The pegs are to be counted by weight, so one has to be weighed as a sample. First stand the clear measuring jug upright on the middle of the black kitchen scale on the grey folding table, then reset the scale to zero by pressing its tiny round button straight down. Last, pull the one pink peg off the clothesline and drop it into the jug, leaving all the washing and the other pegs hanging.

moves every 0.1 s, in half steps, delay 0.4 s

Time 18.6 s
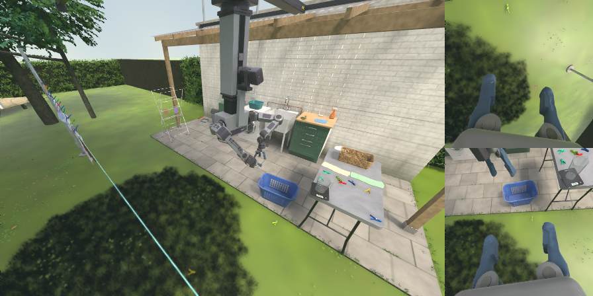C532 R566695497546570554583486446072e496613479 L594716548512595473536470412071e629631585

B444475491
B447476492
B450477493
B453479493
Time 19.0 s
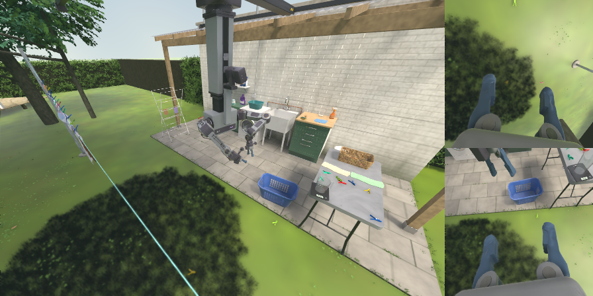C532 R537695510548570553582486444072e467613493 L567716560512595472533470410071e603631595

B456480493
B459482493
B463483494
B467485495
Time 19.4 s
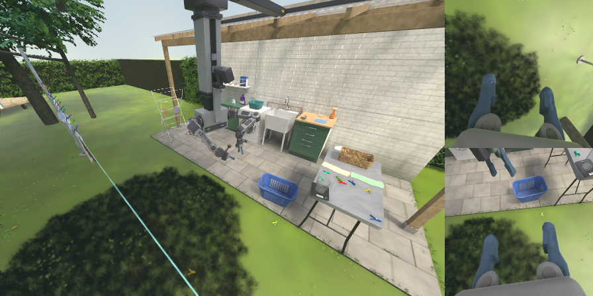C532 R513695521549570552580486442072e443613506 L544716570511595472531470410071e581631605

B471487495
B475489496
B478490497
B482492497
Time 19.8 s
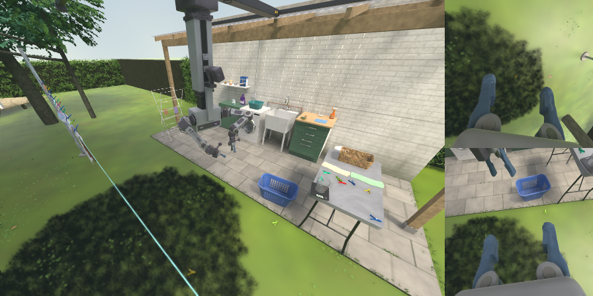C532 R493695531550570551579486440072e421613519 L525716580510595472529470409071e561631614

B487494498
B491496499
B495497499
B497498499
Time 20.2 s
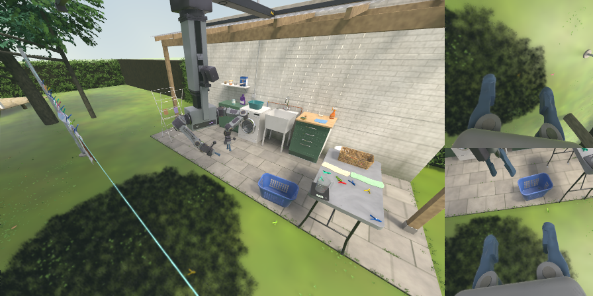C532 R482695537551570550578486439072e411613525 L515716585510595472528470409071e552631619

B497498499
B494495499
B491492499
B487489498
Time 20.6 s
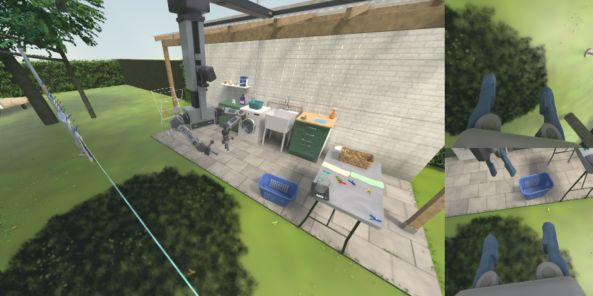C532 R478695538551570550578486439072e408613526 L511717586510595472528470409071e549631620

B483486497
B479483496
B476480496
B473478496
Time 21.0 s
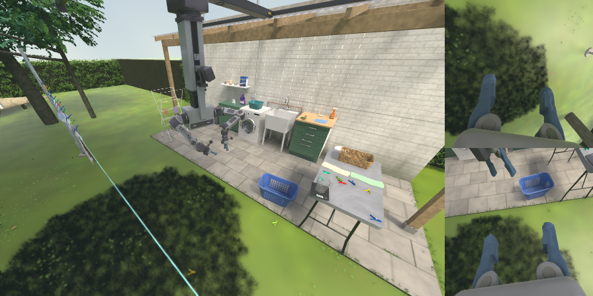C532 R475695539551570550578486439072e405613527 L508716587510595472527470409071e547631620

B470476495
B467473494
B465471494
B462468493
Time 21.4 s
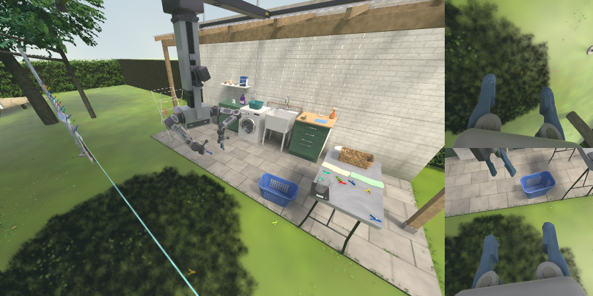C532 R464695542552570549577486438072e393613531 L498716590509595472526470408071e536631623

B459466493
B456464492
B454463492
B452461492
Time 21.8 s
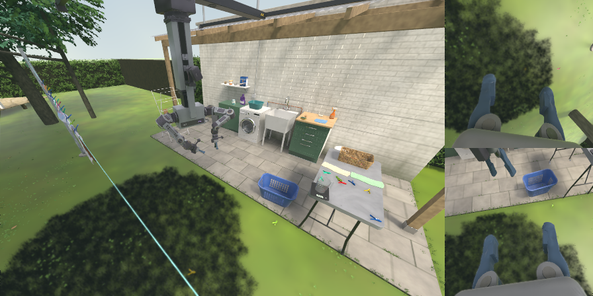C532 R446695547553570548576486437072e375613537 L480716594509595471525470408071e519631626

B450459492
B448457491
B447456490
B445455490
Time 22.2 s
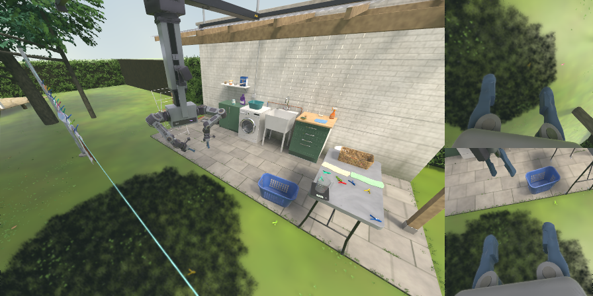C532 R418695555554570547575486435072e343613548 L453716601508595471522470407071e490631634

B444454490
B442453490
B442452490
B441452490
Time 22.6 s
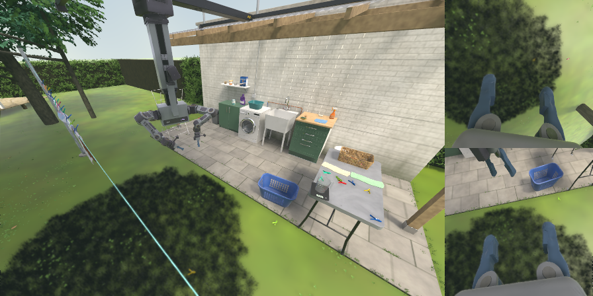C532 R388695565555570545573486433072e313613560 L425716610507595471520470407071e462631641

B441452490
B440451490
B441451490
B441451490
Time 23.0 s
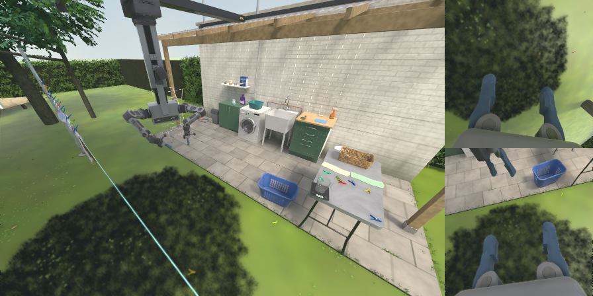C532 R360695575556570544571486431072e289613570 L398716619507595471517470406071e439631648

B441452490
B441453490
B442453490
B444454490
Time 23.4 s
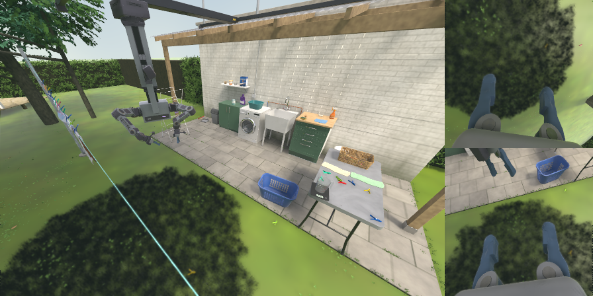C532 R323695589558570542569486429072e248613589 L362716632506595471514470406071e401631661

B445455490
B446456491
B448457491
B448462491
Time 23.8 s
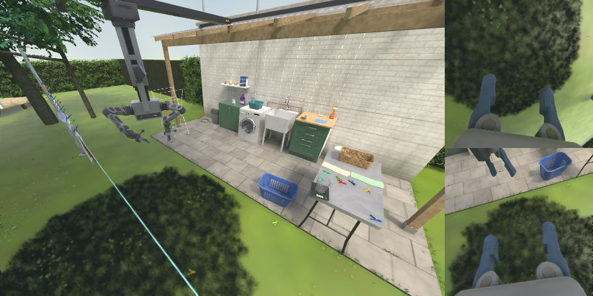C532 R295695601559570540567486427072e224613601 L336716643505595471512470405071e379631669

B448468492
B448473492
B450475492
B453476493
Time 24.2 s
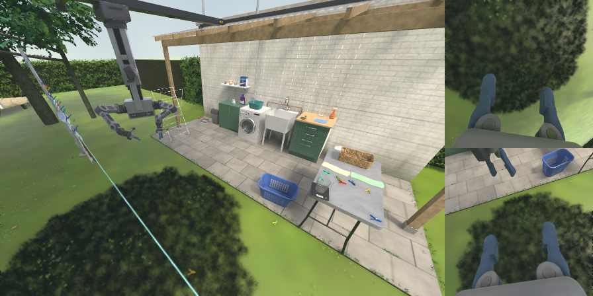C532 R263695615560570539564486425072e188613620 L304716656504595470509470405071e346631683

B457477494
B460478494
B463479494
B467481494
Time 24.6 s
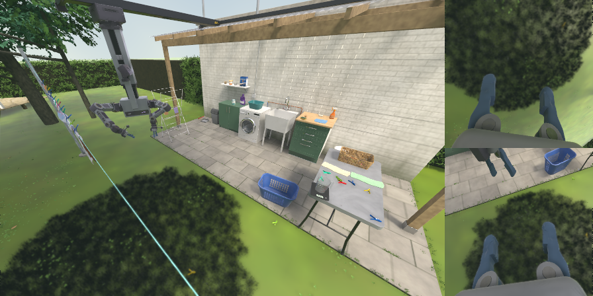C532 R244695629561570537563486423072e172613633 L286716669503595470507470405071e331631693

B473485495
B487493496
B498499497
B502501497
